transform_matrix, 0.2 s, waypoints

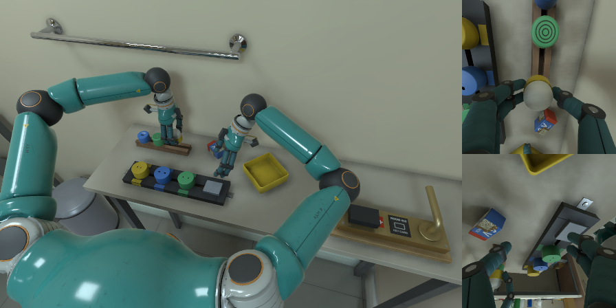R 466 -83 78, -14 45 -88, -95 -30 0, 89, tips 0 -54 146, 12 53 146, -12 53 147. L 551 91 87, 6 -1 -100, 99 -10 6, 37, tips 0 27 145, 12 -28 147, -12 -27 146. Base. Camera -40 -238 705, 65 14 -75, 18 -98 -4
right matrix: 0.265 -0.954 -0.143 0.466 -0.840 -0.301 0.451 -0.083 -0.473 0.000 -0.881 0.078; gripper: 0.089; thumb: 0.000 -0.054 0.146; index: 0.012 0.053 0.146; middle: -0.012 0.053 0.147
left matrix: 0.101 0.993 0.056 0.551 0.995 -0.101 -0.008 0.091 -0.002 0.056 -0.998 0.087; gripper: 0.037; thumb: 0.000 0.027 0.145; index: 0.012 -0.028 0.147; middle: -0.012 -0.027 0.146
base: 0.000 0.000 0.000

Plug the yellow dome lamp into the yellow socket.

right matrix: 0.265 -0.954 -0.142 0.465 -0.841 -0.301 0.451 -0.083 -0.473 0.000 -0.881 0.078; gripper: 0.090; index: 0.012 0.053 0.147
left matrix: 0.100 0.993 0.054 0.517 0.995 -0.100 -0.007 0.116 -0.002 0.055 -0.999 0.106; gripper: 0.023; thumb: 0.000 0.021 0.144; index: 0.012 -0.023 0.146; middle: -0.012 -0.022 0.146
